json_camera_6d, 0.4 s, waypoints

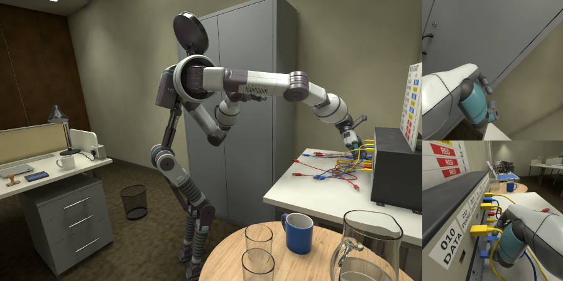R 790 94 1073, 43 87 -25, -75 19 -63, 0, tips 22 44 133, 27 73 135, 9 55 78. L 354 -267 1338, 96 27 5, -2 24 -97, 7, tips 24 -39 133, 27 -78 135, 9 -54 93. Base. Camera 1251, -7 -97 -24
{"right": {"position": [0.790, 0.094, 1.073], "rotation": [0.505, -0.455, -0.734, -0.751, 0.188, -0.633], "gripper": 0.000, "thumb": [0.022, 0.044, 0.133], "index": [0.027, 0.073, 0.135], "middle": [0.009, 0.055, 0.078]}, "left": {"position": [0.354, -0.267, 1.338], "rotation": [0.270, -0.933, -0.237, -0.020, 0.241, -0.970], "gripper": 0.007, "thumb": [0.024, -0.039, 0.133], "index": [0.027, -0.078, 0.135], "middle": [0.009, -0.054, 0.093]}, "base": [0.000, 0.000, 0.000]}

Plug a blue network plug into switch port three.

{"right": {"position": [0.791, 0.095, 1.072], "rotation": [0.504, -0.446, -0.740, -0.757, 0.185, -0.627], "gripper": 0.000, "thumb": [0.027, 0.062, 0.123], "index": [0.031, 0.055, 0.125], "middle": [0.009, 0.055, 0.078]}, "left": {"position": [0.355, -0.266, 1.337], "rotation": [0.271, -0.933, -0.238, -0.020, 0.241, -0.970], "gripper": 0.007, "thumb": [0.024, -0.039, 0.133], "index": [0.027, -0.078, 0.135], "middle": [0.009, -0.054, 0.093]}, "base": [0.000, 0.000, 0.000]}
